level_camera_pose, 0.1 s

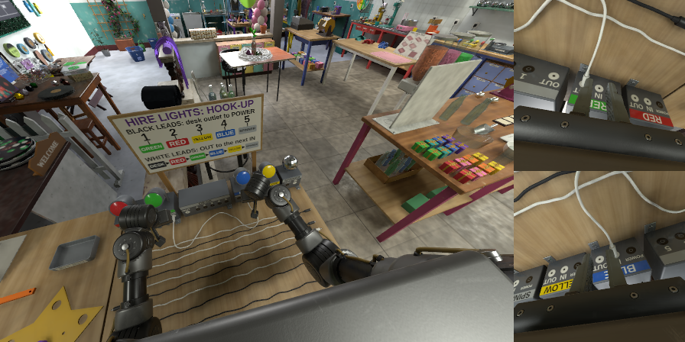R -17 672 421, -9 93 35, -98 -1 -21, 21. L -384 673 302, -14 94 31, -91 0 -41, 21. Base. Camera 768, 0 75 66, 100 0 0
R496668355491593535402499479021 L404668326486594531409500459021 B500500500

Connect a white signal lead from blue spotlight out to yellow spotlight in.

R501667354496593537400498495021 L401667322482594529416500446021
